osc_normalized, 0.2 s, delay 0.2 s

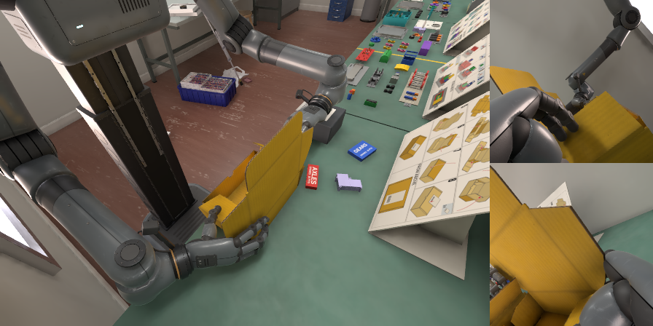R 472 -83 882, -24 92 -30, 97 26 4, 96, tips 18 -9 122, 29 107 123, 6 106 125, -18 107 121. L 458 155 901, -2 -62 -78, 3 78 -62, 50, tips 17 -13 123, 27 -80 125, 6 -80 125, -16 -80 121. Base. Camera 664 -266 1347, -45 51 -73, 80 60 -6

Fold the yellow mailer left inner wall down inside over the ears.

[0.000, 0.000, 0.000, 0.000, 0.000, 0.000, -0.75, 0.000, 0.000, 0.000, 0.000, 0.000, 0.000, 0.000, 0.000, 0.000, 0.000, 0.000, 0.000, 0.004, -0.074, -0.100, 0.061, 0.006, -0.002, -0.05, 0.000, 0.000, 0.000, 0.000, 0.000, 0.000, 0.000, 0.000, 0.000, 0.000, 0.000, 0.000, 0.000, 0.000, 0.000]
